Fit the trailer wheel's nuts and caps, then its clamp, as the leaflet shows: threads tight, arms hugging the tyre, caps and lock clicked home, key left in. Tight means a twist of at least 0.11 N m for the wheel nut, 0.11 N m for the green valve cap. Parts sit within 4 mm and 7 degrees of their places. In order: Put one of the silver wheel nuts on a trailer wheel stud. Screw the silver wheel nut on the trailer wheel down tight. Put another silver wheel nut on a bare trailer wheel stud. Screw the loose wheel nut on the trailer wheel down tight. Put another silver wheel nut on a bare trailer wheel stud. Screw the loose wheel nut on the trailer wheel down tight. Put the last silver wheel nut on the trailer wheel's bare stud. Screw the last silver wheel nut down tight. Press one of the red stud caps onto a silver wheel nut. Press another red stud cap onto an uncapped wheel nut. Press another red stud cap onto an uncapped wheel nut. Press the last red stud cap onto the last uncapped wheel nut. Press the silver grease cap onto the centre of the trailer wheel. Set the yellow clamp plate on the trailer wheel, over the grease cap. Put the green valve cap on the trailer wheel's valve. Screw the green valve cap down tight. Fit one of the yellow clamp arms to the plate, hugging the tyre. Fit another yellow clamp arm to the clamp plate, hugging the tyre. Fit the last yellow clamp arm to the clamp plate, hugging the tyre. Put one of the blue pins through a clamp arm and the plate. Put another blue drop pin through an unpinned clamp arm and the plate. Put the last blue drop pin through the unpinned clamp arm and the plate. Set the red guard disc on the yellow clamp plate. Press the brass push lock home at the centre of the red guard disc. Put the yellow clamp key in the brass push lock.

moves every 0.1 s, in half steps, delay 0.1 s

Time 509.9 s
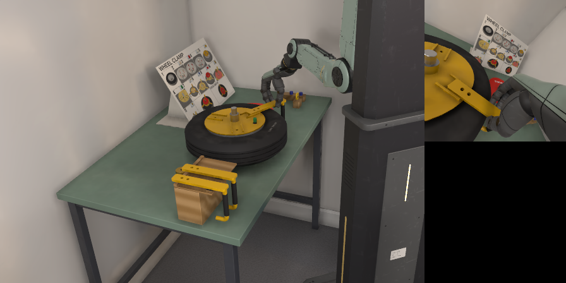C528 R542686674500600500445500583025t520533648i531578650m508578649r487552567e589623570

R478498483
R485498489
R491498493
hold
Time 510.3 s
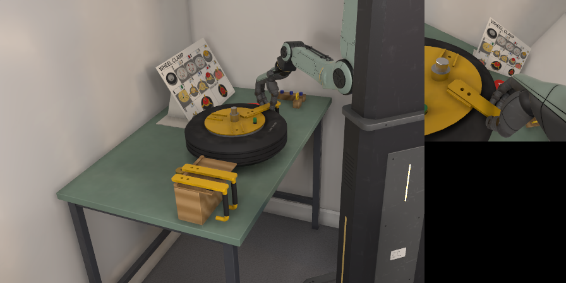C528 R537687670501600500445500583025t520533648i531578650m508578649r487552567e589623568

hold
R500496500
Rt504539484m499482493
hold
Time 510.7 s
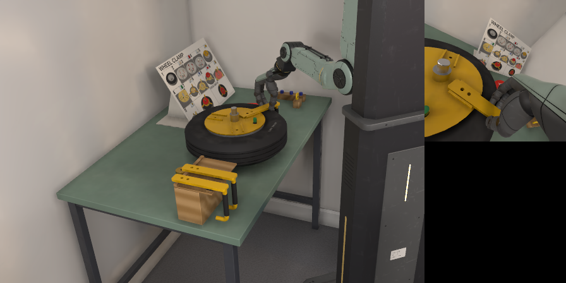C528 R537687670500600500445500583025t520533648i531578650m508578649r487552567e589623568

hold
R498498501
hold
R500500500t503530489i497483495m499486494
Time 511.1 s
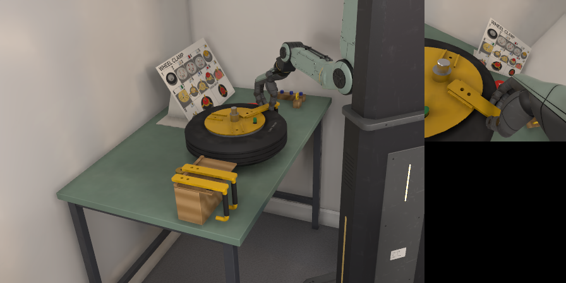C528 R536687670500600500445500583025t520533648i531578650m509578650r487552567e589623568

Rt501511498i499494499m500495499
Rt500499500i500501500m500501500
hold
hold
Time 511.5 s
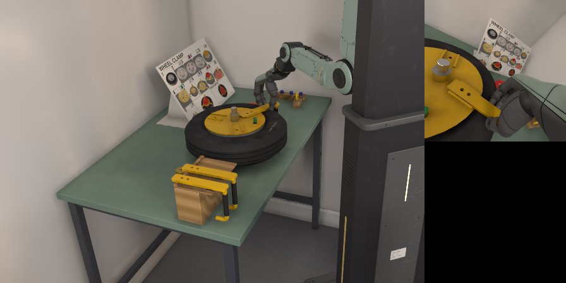C528 R536687670500600500445500583029t520531649i531579650m509580650r487552567e589623568

Rt500500499i500501500m500501500
Rt500498500i500503500m500503500
Rt500494500i500507500m500507500r500498503
Rt500492500i500508500m500508500r500497507
Rt500495500i500505500m500505500r500497508
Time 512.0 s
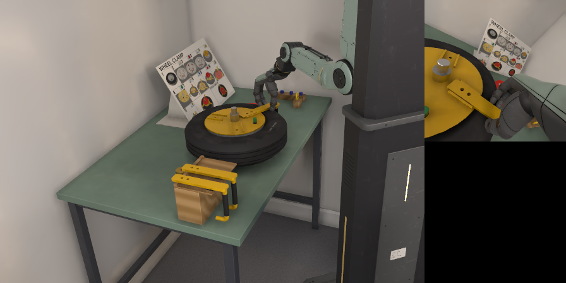C528 R537687670500600500445500583039t520527648i531585650m509585650r487551569e589623568

Rr500499507
Rr500500505
Rr500500503
R500498500
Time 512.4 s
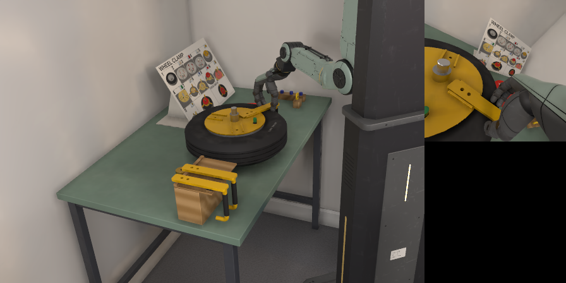C528 R537687670500600500445500583046t519523648i531588650m509589650r487549578e589623568

R500496500r500500501
R500494500
R500490500
R500482500
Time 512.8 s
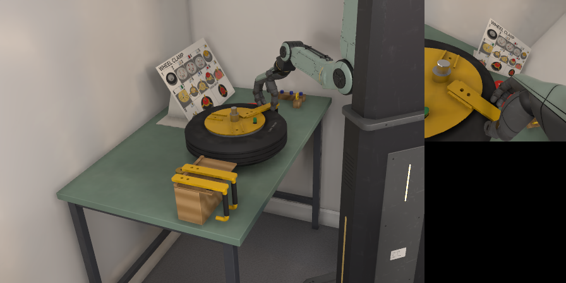C528 R537686670500600500445500583046t519523648i531588650m509589650r487549580e589623568

R500474500
R500470500
R498468496500498500500
R489480474500488500500
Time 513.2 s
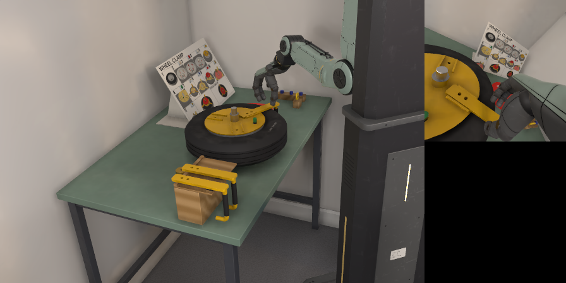C528 R536679670500600500444500583046t519523648i531588650m509589650r487549580e589623567

R479494450500476500500
R472500434500468500500
R469500426500466500500
R470502424498466501500
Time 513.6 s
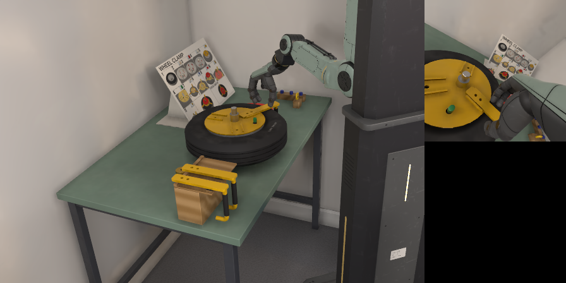C528 R531678657501600501428500569046t520523648i531588650m509589650r487549580e592623561

R469502426498464501500
R469502426498464501500
R468502425498464501500
R468500425498464501500
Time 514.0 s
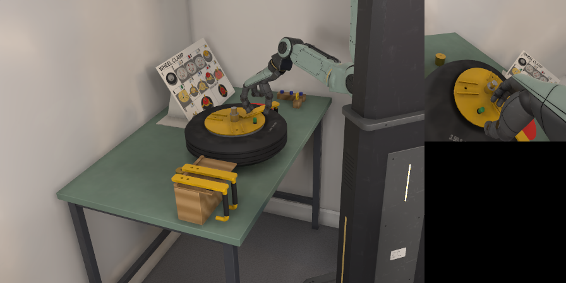C528 R524679640501600501412500547046t520523648i531588650m509589650r487549580e595623555

R468500425498464501500
R468502425498464501500
R468502425498464501500
R468502425498466501500
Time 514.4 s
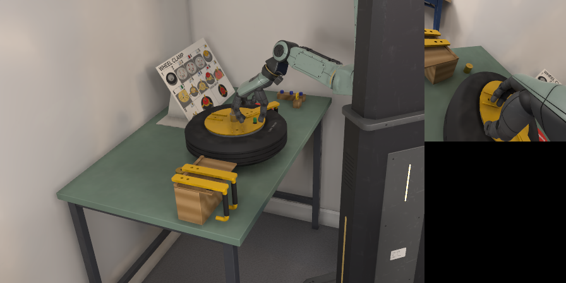C528 R518679626501600501403500525046t520523648i531588650m509589650r487549580e598622553

R466500425498466501500
R468500425496464502500
R468500425496464502500
R469502426498464501500
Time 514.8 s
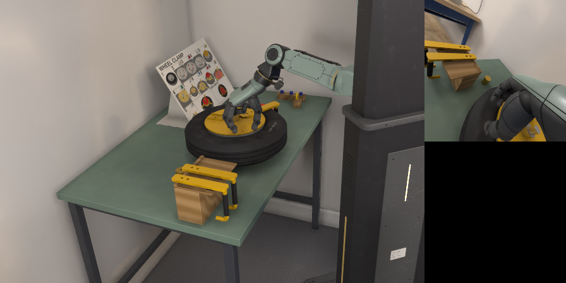C528 R511679609500600501400500498046t520523648i531588650m509589650r487549580e601622553

R467502427498464501500
R466502425498464501500
R468500425498464501500
R468500425496464502500
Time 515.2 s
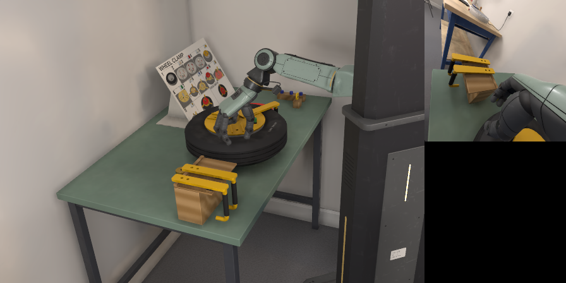C528 R504679592501600501404501471046t520523648i531588650m509589650r487549580e601622556

R466500425496466502500
R466502425498466501500
R466500425498464501500
R468500425498464501500
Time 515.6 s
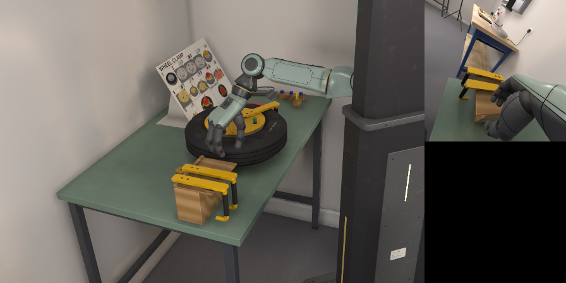C528 R497679576500600501415501447046t520523648i531588650m509589650r487549580e599623560

R468500425498464501500
R468502425497464499500
R467500427497466499500
R467500427496466502500
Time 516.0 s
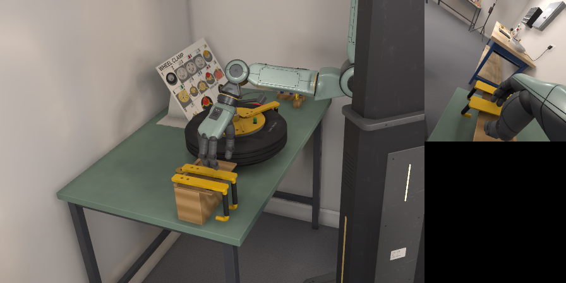C528 R489680557501600501436501424046t520523648i531588650m509589650r487549580e588623564

R468500429496466502500
R472500440498472501500
R478500453498478501500
R488500472497488499500
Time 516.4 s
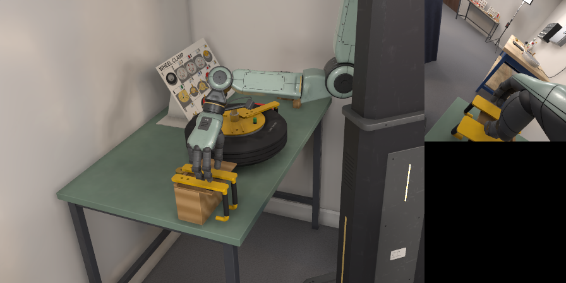C528 R483680544500600501454501411046t520523648i531588650m509589650r487549580e578622565

hold
hold
hold
R501508497
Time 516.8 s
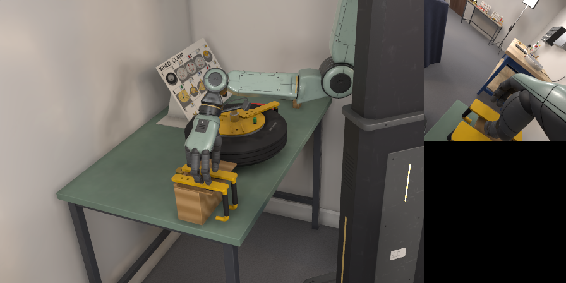C528 R483680543500600500455500411046t520523648i531588650m509589650r487549580e577622565

R499516494501500502500
R499518494
R499518494
R500518496
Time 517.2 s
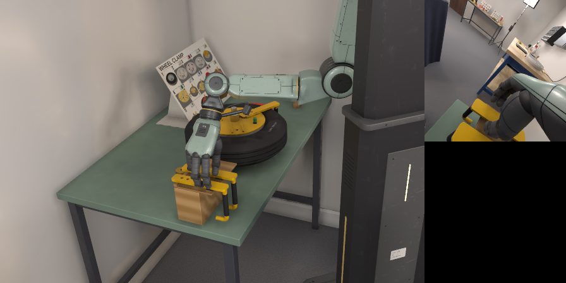C528 R482683542500600500455500411046t520523648i531588650m509589650r487549580e577622565

R500518500t500501500i500497500m500498500
R498516501t500505500i500494500m500495500
R500512500i500494500m500495500
R500506500t500504500i500494500m500495500
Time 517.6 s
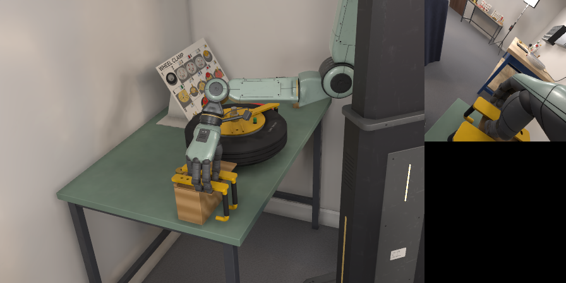C528 R482687541500600500455500411039t520526648i531584650m509585650r487549580e577622565

Rt500503500i500494500m500495500
Rt500503500i500494500m500495500
Rt500504500i500497500m500495500
Rt500504500i499499499m500494500
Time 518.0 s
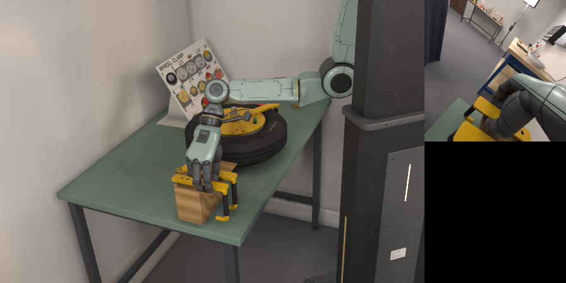C528 R482687541499600500455500411029t520530649i531578651m509579650r487549580e577622565

Rt500507498i499494498m499496498
Rt502522494i498486496m499490495r500500497
Rt504536487i497479494m499483492
Rt504539485i497478493m499482492r500500496
Rt504540485i497477492m499481492r500500497
R501500502500498500500r500500497
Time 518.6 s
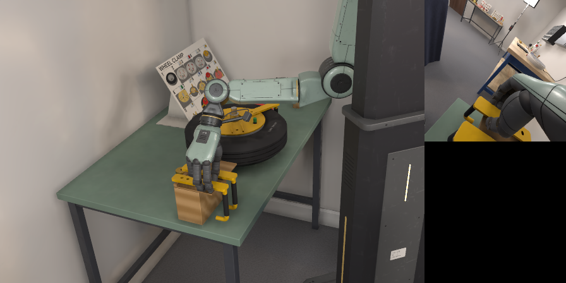C528 R482687541500600500455500411025t520532648i531577650m509577649r487549576e577622565

Rt504539484r500500497
R500500500500500500500r500501497
Rr500501497
R500494500
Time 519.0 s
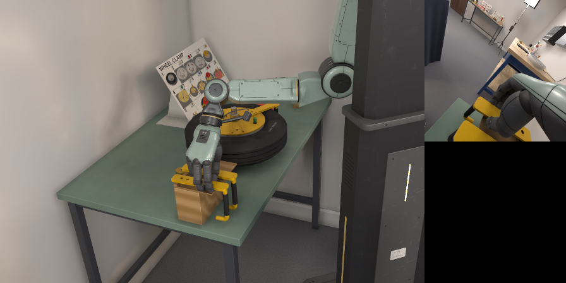C528 R482687541500600500455500410025t519532648i531576650m509577650r487549572e577622565

R502486499t505539484r500501497
R508474494
R518462490
R527446486m498480491r500501499
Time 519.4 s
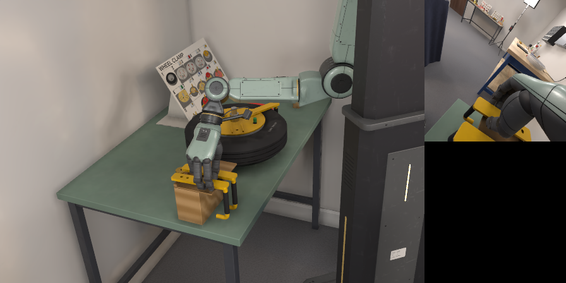C528 R483685541500600500455500411025t519533648i531576650m509578650r487551569e578622565

R535438485500502500500
R549456483500510500500
R565480483500520500500
R582488483499530498500
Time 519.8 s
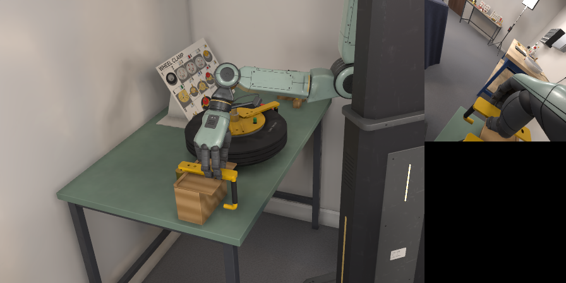C528 R491674538499600500452500412025t519533648i531576650m509577650r487552568e587623564

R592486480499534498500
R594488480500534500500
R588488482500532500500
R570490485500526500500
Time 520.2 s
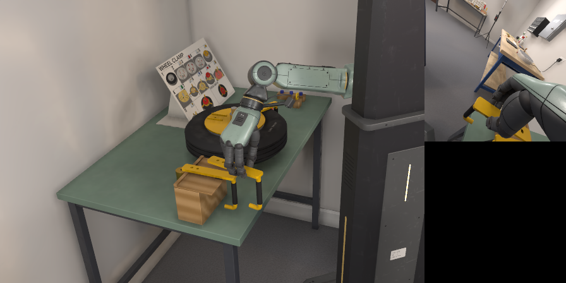C528 R513672533500600500430500428025t519533648i531576650m509577650r487552568e618619567

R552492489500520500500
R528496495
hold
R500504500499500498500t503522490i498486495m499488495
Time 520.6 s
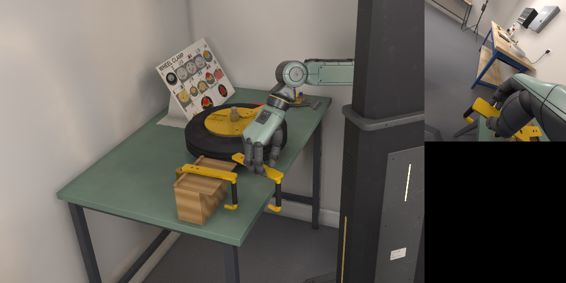C528 R522670531499600500422500438000t521551643i530565647m508567646r487552568e627616571

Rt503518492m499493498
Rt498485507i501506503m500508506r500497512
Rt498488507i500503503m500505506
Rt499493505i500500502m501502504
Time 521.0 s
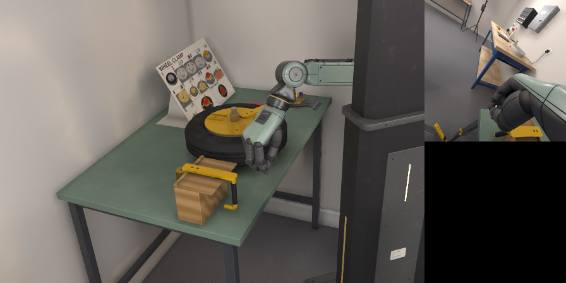C528 R522671531500600500422500438000t521553643i531565648m507563646r487550571e627616571

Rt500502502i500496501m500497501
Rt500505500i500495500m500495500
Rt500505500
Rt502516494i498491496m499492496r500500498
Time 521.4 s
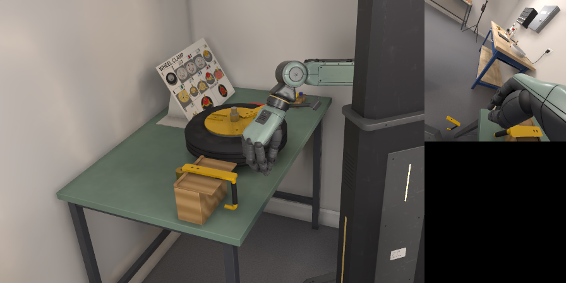C528 R522671531500600500422500438000t519547649i531564651m508564650r487549580e627616571

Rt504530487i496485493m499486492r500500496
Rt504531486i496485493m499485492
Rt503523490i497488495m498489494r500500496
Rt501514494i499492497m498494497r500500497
